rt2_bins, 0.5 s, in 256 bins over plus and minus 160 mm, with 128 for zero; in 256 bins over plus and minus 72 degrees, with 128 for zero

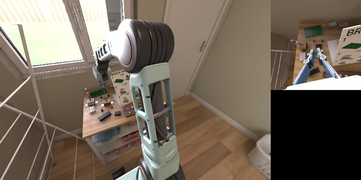R 629 89 203, 43 12 -89, 25 -97 -1, 12. Base. Camera -1 99 597, 72 -33 -60, -42 -91 0

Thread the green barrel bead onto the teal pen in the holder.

0 127 128 121 128 128 128 239 128 128 128
